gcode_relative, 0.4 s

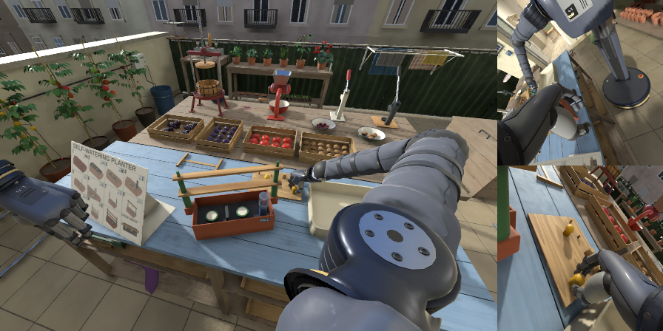R 366 -635 39, 0 0 -100, 92 -38 0, 18, tips 15 31 124, 24 64 125, 6 64 125, -10 40 64, -21 39 58. L 523 52 315, 0 0 -100, 84 54 0, 31, tips 16 -24 125, 24 -70 126, 6 -70 125, -10 -40 66, -21 -39 59. Base. Head -46 40. Camera 109 -61 687, 53 -55 -65, -72 -69 0

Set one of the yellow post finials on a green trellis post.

T1 G91 G1 X0.6 Y1.6 Z35.4 A0.0 B0.0 C1.0 S2.6
T1 M100 (thumb) 0.0 1.6 0.0
T1 M100 (index) -0.2 -2.4 -0.6
T1 M100 (middle) 0.1 -2.7 -0.5
T1 M100 (ring) 0.0 -0.1 -2.8
T1 M100 (little) 0.6 1.1 -2.5
T2 G91 G1 X0.0 Y0.0 Z0.0 A0.0 B0.0 C0.0 S31.3
